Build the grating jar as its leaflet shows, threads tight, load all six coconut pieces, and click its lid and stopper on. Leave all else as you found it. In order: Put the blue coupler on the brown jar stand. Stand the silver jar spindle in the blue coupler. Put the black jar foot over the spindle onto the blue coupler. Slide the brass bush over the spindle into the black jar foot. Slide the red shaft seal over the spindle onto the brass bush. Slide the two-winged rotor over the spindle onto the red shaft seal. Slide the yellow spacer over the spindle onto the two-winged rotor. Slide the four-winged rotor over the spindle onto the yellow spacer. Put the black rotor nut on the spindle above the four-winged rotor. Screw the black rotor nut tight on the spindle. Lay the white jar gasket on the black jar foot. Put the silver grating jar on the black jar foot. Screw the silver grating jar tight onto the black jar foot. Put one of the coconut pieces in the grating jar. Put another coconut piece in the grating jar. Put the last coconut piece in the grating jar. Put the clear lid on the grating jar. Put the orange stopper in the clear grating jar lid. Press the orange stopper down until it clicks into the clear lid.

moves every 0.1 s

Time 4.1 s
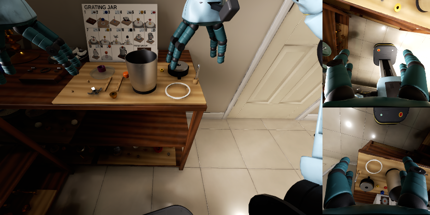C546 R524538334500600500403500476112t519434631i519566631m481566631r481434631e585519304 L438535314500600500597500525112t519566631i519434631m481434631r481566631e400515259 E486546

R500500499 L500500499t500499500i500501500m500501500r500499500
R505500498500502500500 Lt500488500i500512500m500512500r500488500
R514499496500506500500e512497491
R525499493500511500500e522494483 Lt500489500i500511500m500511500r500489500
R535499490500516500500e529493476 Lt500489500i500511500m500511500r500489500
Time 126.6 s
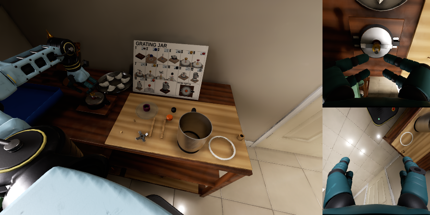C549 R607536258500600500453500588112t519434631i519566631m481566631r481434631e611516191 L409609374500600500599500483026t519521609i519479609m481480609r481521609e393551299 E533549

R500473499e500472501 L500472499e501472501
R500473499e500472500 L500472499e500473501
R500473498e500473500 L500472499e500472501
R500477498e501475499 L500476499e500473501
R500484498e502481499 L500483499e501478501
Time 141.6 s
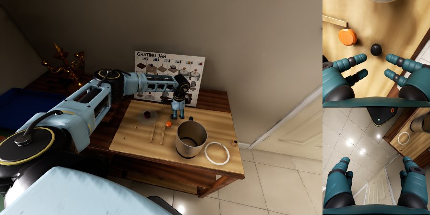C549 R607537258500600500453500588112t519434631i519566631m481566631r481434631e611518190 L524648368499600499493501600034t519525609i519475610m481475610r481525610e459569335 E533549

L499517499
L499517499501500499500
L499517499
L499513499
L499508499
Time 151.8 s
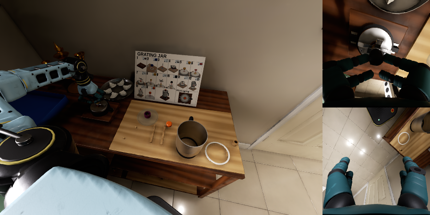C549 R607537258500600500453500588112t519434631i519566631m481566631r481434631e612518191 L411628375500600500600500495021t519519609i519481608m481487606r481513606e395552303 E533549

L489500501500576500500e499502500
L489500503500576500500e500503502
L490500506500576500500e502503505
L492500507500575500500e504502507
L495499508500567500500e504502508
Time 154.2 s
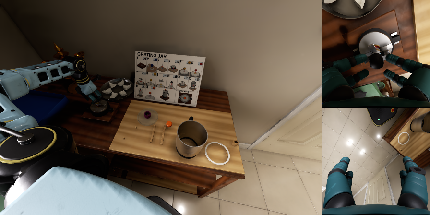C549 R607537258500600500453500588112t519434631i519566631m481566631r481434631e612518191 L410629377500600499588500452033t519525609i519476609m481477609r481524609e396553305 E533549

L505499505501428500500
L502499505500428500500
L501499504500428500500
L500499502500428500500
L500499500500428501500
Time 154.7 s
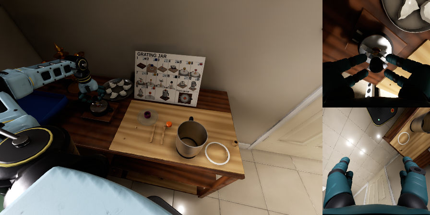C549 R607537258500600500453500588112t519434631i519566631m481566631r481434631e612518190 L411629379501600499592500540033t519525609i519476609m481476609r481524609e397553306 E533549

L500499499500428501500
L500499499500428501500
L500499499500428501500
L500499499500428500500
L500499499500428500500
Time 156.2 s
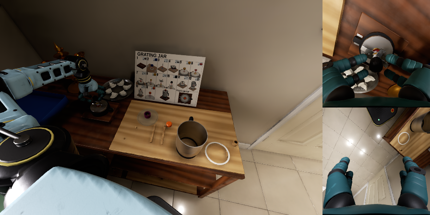C549 R607537258500600500453500588112t519434631i519566631m481566631r481434631e612518190 L411629379500600501408500461033t519525609i519476609m481476609r481524609e397553306 E533549

L500499499500437500500
L500499499500448500500
L501499499500466500500
L501499498500482500500
hold
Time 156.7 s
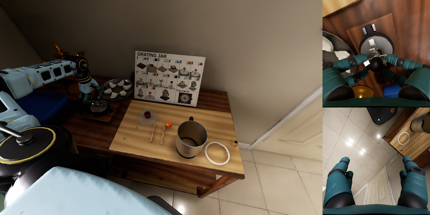C549 R607537258500600500453500588112t519434631i519566631m481566631r481434631e612518190 L411629379500600500450500413033t519525609i519476609m481476609r481524609e397553306 E533549

L500499499
hold
hold
Lt500495500i500505500m500505500r500495500
hold
Lt500495500i500505500m500505500r500495500
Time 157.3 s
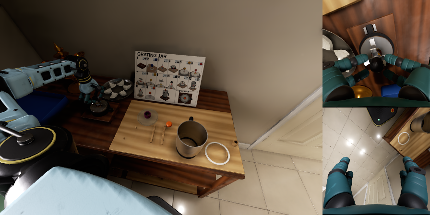C549 R607537258500600500453500588112t519434631i519566631m481566631r481434631e612518190 L411629379500600500453500412029t519522609i519478609m481478609r481522609e398553306 E533549

Lt500495500i500505500m500505500r500495500
L500499498500501500500t500495500i500505500m500505500r500495500
Lt500495500i500505500m500505500r500495500
Lt500495500i500505500m500505500r500495500
L500499499500501500500t500495500i500505500m500505500r500495500
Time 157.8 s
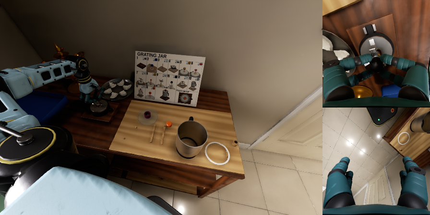C549 R607537258500600500453500588112t519434631i519566631m481566631r481434631e612518190 L411629379500600500452500412012t519514609i519486609m481486609r481514609e397553306 E533549

Lt500495500i500505500m500505500r500495500
Lt500495500i500505500m500505500r500495500
Lt500495500i500505500m500505500r500495500
L500500499500501500500i500505500m500505500r500495500
Lt500499500i500501500m500501500r500499500
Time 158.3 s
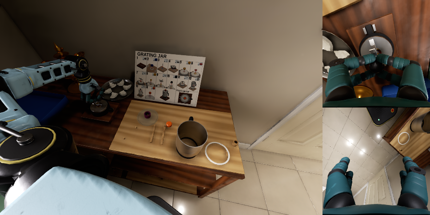C549 R607537258500600500453500588112t519434631i519566631m481566631r481434631e612518190 L411629379500600500451500413000t519507610i519492609m481492609r481508609e398553306 E533549

L500500499500503500500t500496497i500505496m500505496r500495496
L500500499500513500500t500493495i500509493m500509493r500491493
L500500499500526500500t500492493i500512490m500512490r500488490
L500500499500543500500i500511492m500510492r500490492
L500499498500557500500
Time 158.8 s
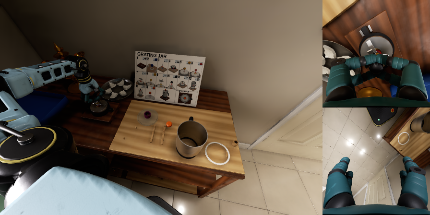C549 R607537258500600500453500588112t519434631i519566631m481566631r481434631e612518190 L411629379500600500437500423000t519505608i519494608m481494607r481505607e398553306 E533549

L500499498500566500500t500494496
L500499499500571500500
L501499499500573499500
L501499499500573499500
L501499499500573500500e500503499
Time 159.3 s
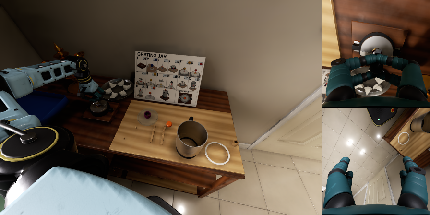C549 R607537258500600500453500588112t519434631i519566631m481566631r481434631e612518190 L411629379500600500401500515000t519505608i519494608m481494607r481505607e398553307 E533549

L500499499501573500500
L500499499501573500500
L500499499500573500500
L500499499500573500500
L501499499500573500500
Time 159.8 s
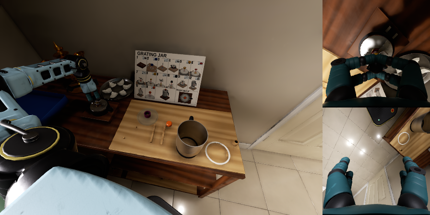C549 R607536258500600500452500588112t519434631i519566631m481566631r481434631e612518191 L411628379500600500461500592000t519505608i519494608m481494607r481505607e398552307 E533549

L501499499500573499500
L501499499500573499500
L500499498500573499500
L500499498501573500500
L500499498501573500500
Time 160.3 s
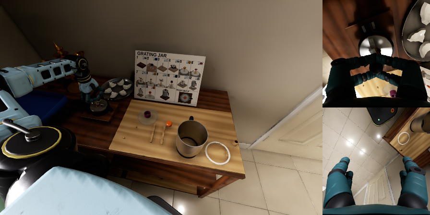C549 R607536258500600500453500588112t519434631i519566631m481566631r481434631e612518191 L411628379500600499558500581000t519505608i519494608m481494607r481505607e398552307 E533549

L500499499501574500500
L500499499500574499500
L501499499500573499500
L501499499500573500500
L500499498500573500500
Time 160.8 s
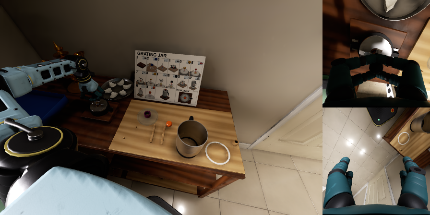C549 R607536258500600500453500588112t519434631i519566631m481566631r481434631e612518191 L411628379500600500600500502000t519505608i519494608m481494607r481505607e398552307 E533549

Re501500500 L500499498500573500500e500504500
L500499499500573500500
L501499499500573500500
L500499499500572500500
L500499499500564500500
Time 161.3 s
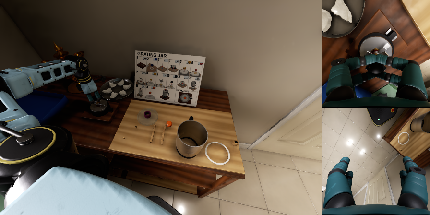C549 R607537258500600500453500588112t519434631i519566631m481566631r481434631e612518191 L411629379500600500546500411000t519505608i519494608m481494607r481505607e398553306 E533549

L500499499500553500500
L500499499500535500500
hold
hold
Li500508494m500508494r500492494
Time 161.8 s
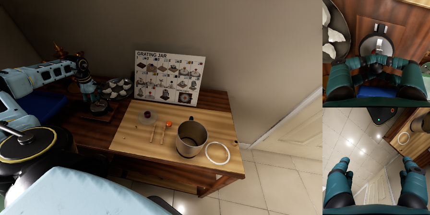C549 R607537258500600500453500588112t519434631i519566631m481566631r481434631e612518191 L411629379500600500499500400000t519505608i519494608m481494607r481505607e398553306 E533549

L501499498500501500500
hold
Lt500496497i500507495m500507496r500494496
L500499499t500497498i500505496m500505497r500495497
Lt500502499i500500498m500499499r500501499
L500499499500499500500t500508501i500493501m500493501r500507501
Lt500510501i500491501m500491501r500509501
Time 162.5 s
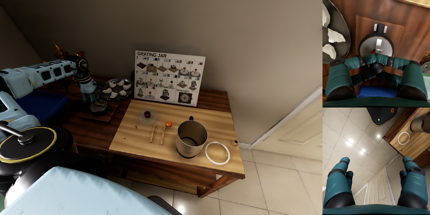C549 R607537258500600500453500588112t519434631i519566631m481566631r481434631e612518191 L411629379500600500498500400000t519508608i519492608m481493608r481507608e398553306 E533549

Lt500509501i500491501m500490501r500509501
Li500494501r500506501
L500499499500493500500t500501500i500498500m500498500
L500499499500480500500r500501500
L500499499500464500500
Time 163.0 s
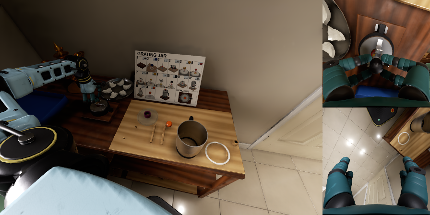C549 R607537258500600500452500588112t519434631i519566631m481566631r481434631e612518191 L411629379500600500503500400016t519516609i519484609m481484609r481516609e398553306 E533549

L500499499500448500500
L500499499500437500500
L500499499500431500500
L500499499500429500500
L500498499501428501500
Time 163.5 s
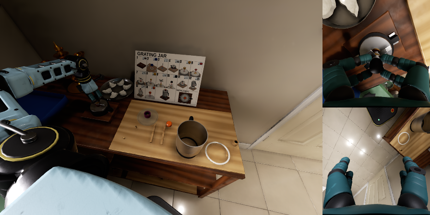C549 R607537258500600500453500588112t519434631i519566631m481566631r481434631e612518191 L411629379500600499578499438015t519516609i519484609m481484609r481516609e398553307 E533549

L501498498500428501500
L500498498500428501500
L500499498500428500500
L500499499501428500500
L500499499501427500500
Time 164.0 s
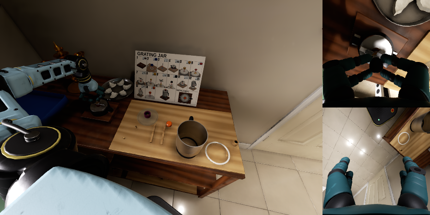C549 R607537258500600500453500588112t519434631i519566631m481566631r481434631e612518191 L411628379500600500594500533015t519516609i519484609m481484609r481516609e398552307 E533549

L501499499500427500500
L501499499500428500500
L500499499500428500500
L500499499500428501500
Re500500500 L500499499500428500500e500504500
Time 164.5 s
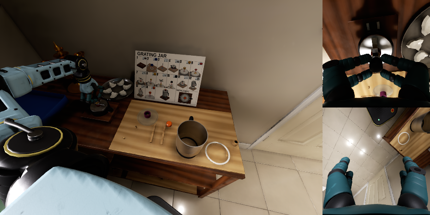C549 R607537258500600500453500588112t519434631i519566631m481566631r481434631e612518191 L411628379500600500522500598015t519516609i519484609m481484609r481516609e398552306 E533549

L500499498500428500500
L501499499500428500500
L500499498499427500500
L500499499500427500500
L500499499500427500500
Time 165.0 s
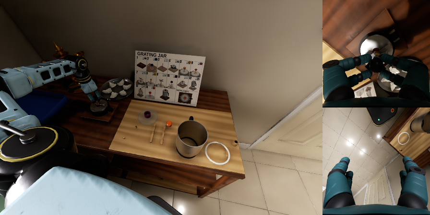C549 R607537258500600500453500588112t519434631i519566631m481566631r481434631e612518191 L411628379500600500428500570015t519516609i519484609m481484609r481516609e397553306 E533549

L500499499500428500500
L500499499500428500500
L500499499500428500500
L501499499500428500500
L501499499500428500500
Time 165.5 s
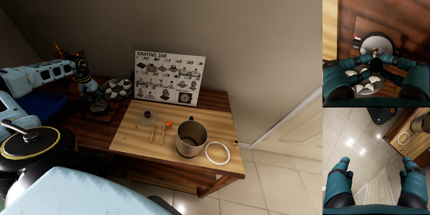C549 R607537258500600500453500588112t519434631i519566631m481566631r481434631e612518191 L411628379500600500403500476015t519516609i519484609m481484609r481516609e398552306 E533549

L500500498500432500500
L500499498500441500500
L500499499500456500500
L500499499500474500500
hold
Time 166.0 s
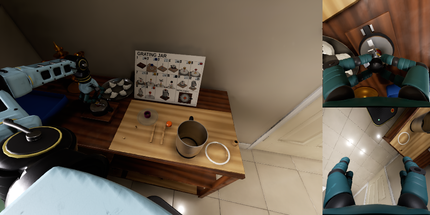C549 R607537258500600500453500588112t519434631i519566631m481566631r481434631e612518191 L411628379500600500445500416015t519516609i519484609m481484609r481516609e398552307 E533549

hold
hold
hold
Lt500495500i500505500m500505500r500495500
hold
L500499499500501500500t500495500i500505500r500495500
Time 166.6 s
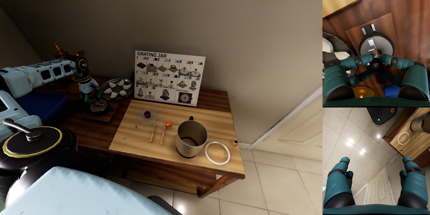C549 R607537258500600500453500588112t519434631i519566631m481566631r481434631e612518191 L411628379500600500448500414009t519512609i519487609m481487609r481513609e398552307 E533549

Lt500495500i500505500m500505500r500495500
Lt500495500i500505500m500505500r500495500
L501500498500503500500t500495500i500505500r500495500
L500500498500514500500t500500499i500501500m500501500r500499500
L500500499500527500500t500498498i500504497m500504497r500496497
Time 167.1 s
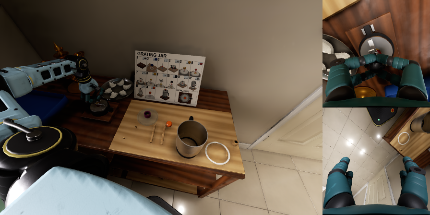C549 R607537258500600500453500588112t519434631i519566631m481566631r481434631e612518191 L411628379500600500446500416000t519507610i519492609m481492609r481508609e398552307 E533549

L500500499500544500500t500494495i500509493m500509493r500491493
L500500499500558500500t500492494i500512490m500512491r500488490
L500499499500567500500i500511492m500510493r500489492
L500499499500570500500
L500499499500572499500e500503499
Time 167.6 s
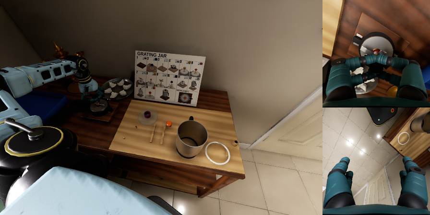C549 R607537258500600500453500588112t519434631i519566631m481566631r481434631e612518191 L411629379500600500402500479000t519505608i519494608m481495607r481506608e398552307 E533549

L501499499500572499500
L500499499500572500500
L500499499501572500500
L500499498501573500500
L500499498500573500500
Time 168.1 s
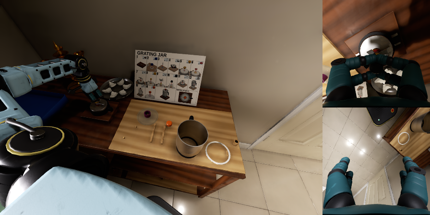C549 R607536258500600500453500588112t519434631i519566631m481566631r481434631e612518191 L411628379500600500430500572000t519505607i519494608m481495607r481506608e398552306 E533549

L501499499500573500500
L501499499500572500500
L501499499500572500500
L500499499500572500500
L500499499500572499500
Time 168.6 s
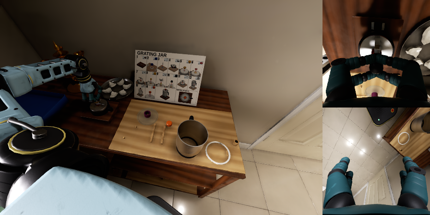C549 R607536258500600500453500588112t519434631i519566631m481566631r481434631e612518191 L411628379500600499524501597000t519505607i519494608m481495608r481506608e398551307 E533549

L500499499500573499500
L500499499501573499500
L500499498501573500500
L500499498501572500500
L501499498500572500500
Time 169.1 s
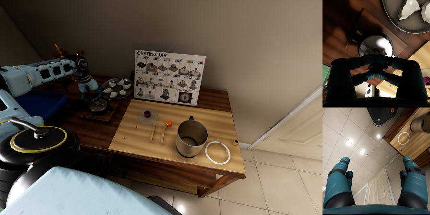C549 R607536258500600500453500588112t519434631i519566631m481566631r481434631e612518191 L411628379500600500592500540000t519505607i519494608m481495608r481506608e398551307 E533549

L501499499500572500500
L500499499500572500500
Re501500500 L500499499500573499500e500504500
L500499499500573499500
L501499499500573500500
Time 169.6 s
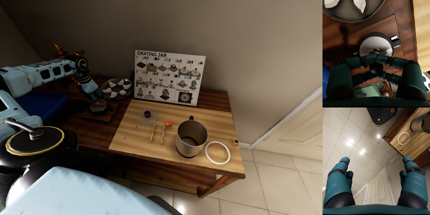C549 R607536258500600500452500588112t519434631i519566631m481566631r481434631e612518191 L411628379500600500576500435000t519505607i519494608m481495608r481506608e398552306 E533549

L500499499500571500500
L500499498500563500500
L501499499500552500500
L501499499500534500500
L501499499500518500500
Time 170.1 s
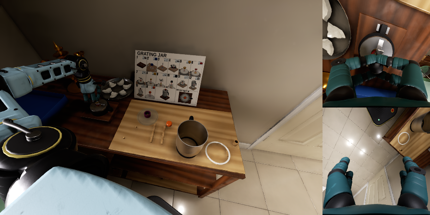C549 R607536258500600500453500588112t519434631i519566631m481566631r481434631e612518191 L411628379500600500505500400000t519505607i519494608m481495607r481506608e398552306 E533549

hold
hold
L500499498500501500500
hold
hold
hold
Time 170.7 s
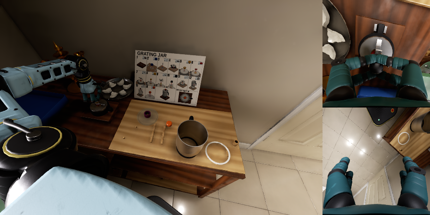C549 R607536258500600500453500588112t519434631i519566631m481566631r481434631e612518191 L411628379499600500498500400000t519505607i519494608m481495607r481506608e398552306 E533549

Lt500495496i500508493m500507494r500492493
Lt500501499i500501497m500501498r500499497
L500499499500499500500t500508501i500493500m500493501r500507500
Lt500510501i500490501m500490501r500509501
Lt500509502i500491502m500490502r500509502
L501499499500497500500m500493501
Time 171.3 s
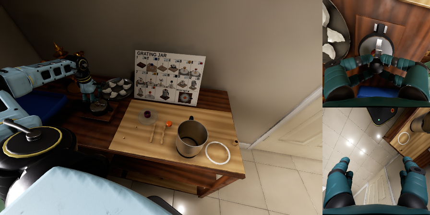C549 R607536258500600500453500588112t519434631i519566631m481566631r481434631e612518191 L411628379500600500499500400013t519515609i519486609m481486609r481514609e398552307 E533549

L501499499500487500500m500497501
L500499499500473500500r500501500
L500499499500456500500t500499500
L500498499501442500500m500501500
L500498499501433500500
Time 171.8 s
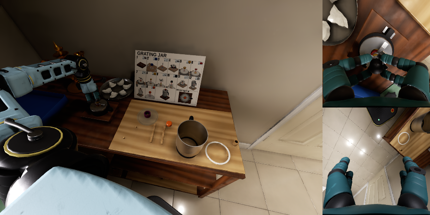C549 R607536258500600500453500588112t519434631i519566631m481566631r481434631e612518191 L411628379500600500548500412015t519515609i519484609m481484609r481516609e398552307 E533549

L500498499500429500500
L500499498500428500500
L500499499500428500500
L500499499500428501500
L500499499500428501500
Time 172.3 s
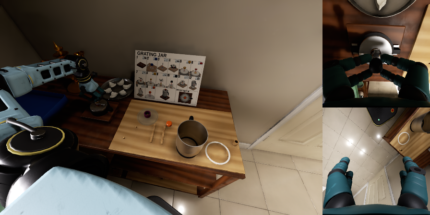C549 R607536258500600500453500588112t519434631i519566631m481566631r481434631e612518191 L411628379500600499600500494015t519515609i519484609m481485609r481516609e398552307 E533549

L500499499500428501500
L500499499500428500500
L500499498500428500500
L500499499501428500500
L501499499500428501500
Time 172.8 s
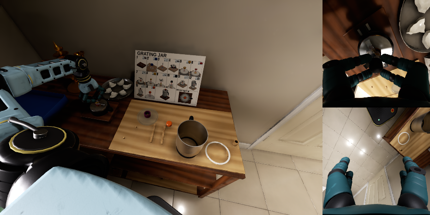C549 R607536258500600500453500588112t519434631i519566631m481566631r481434631e612518191 L411628379500600500558500581015t519515609i519484609m481485609r481516609e398551307 E533549

L500499499500427501500
L500499499500427500500
L500499499500427500500
Re500500500 L500499498500428500500e499503499
L500499498500428500500
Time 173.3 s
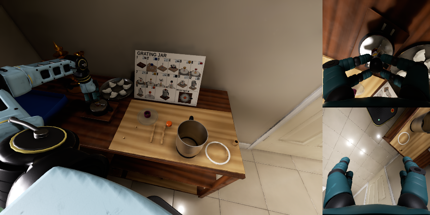C549 R607536258500600500453500588112t519434631i519566631m481566631r481434631e612518191 L410628379500600500471500596015t519515609i519484609m481485609r481516609e398551307 E533549

L501499499500428500500
L501499499500428500500
L501499499500428500500
L500499499500428500500
L500499499500428500500
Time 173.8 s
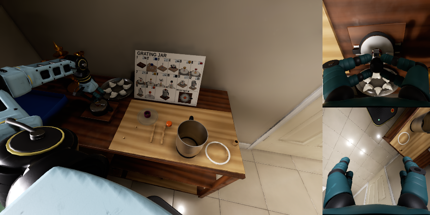C549 R607536258500600500453500588112t519434631i519566631m481566631r481434631e612518191 L411628379500600500404500526015t519515609i519484609m481485609r481516609e398552306 E533549

L500499499500427500500
L500499499500427500500
L500499499500429500500
L500499498500437500500
L500499499500448500500
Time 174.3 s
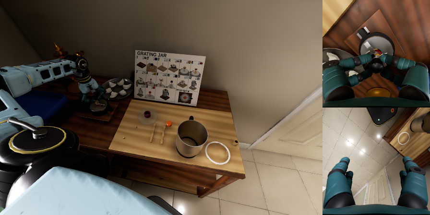C549 R607536258500600500453500588112t519434631i519566631m481566631r481434631e612518191 L411628379500600500430500428015t519515609i519484609m481485609r481516609e398551307 E533549

L500499499500466500500
L500499499500482500500
hold
hold
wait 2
Lt500495500i500505500m500505500r500495500
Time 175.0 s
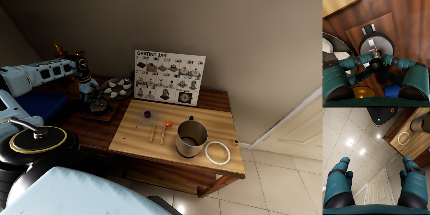C549 R607536258500600500453500588112t519434631i519566631m481566631r481434631e612518191 L411628379500600500448500414015t519515609i519484609m481485609r481516609e398551307 E533549

hold
Lt500495500i500505500m500505500r500495500
Lt500495500i500505500m500505500r500495500
L500500498500501500500t500495500i500505500m500505500r500495500
L500500498500503500500t500495500i500505500m500505500r500495500
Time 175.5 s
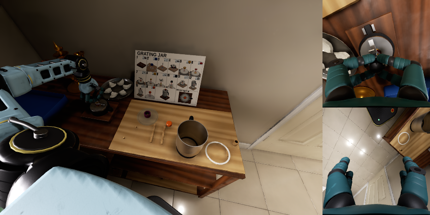C549 R607536258500600500453500588112t519434631i519566631m481566631r481434631e612518191 L411628379500600500448500415001t519508609i519491609m481491609r481509609e398551307 E533549

L500500499500514500500i500505500m500499500r500500499
L500500499500527500500t500497498i500505497m500505497r500495497
L500500499500544500500t500494495i500509493m500509493r500491493
L500500499500558500500t500492493i500512490m500513491r500487491
L500499499500566500500r500489492
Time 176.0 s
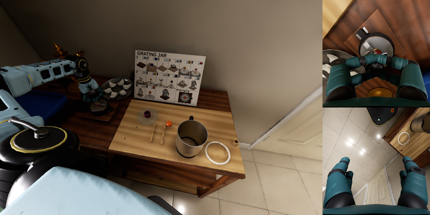C549 R607536258500600500453500588112t519434631i519566631m481566631r481434631e612518191 L411628379500600500418500443000t519505608i519494609m481495608r481506608e398551307 E533549

L501499499500570500500
L501499499500572500500
L501499499500572500500
L500499499500572500500e499503500
Re498497499 L500499499500572500500
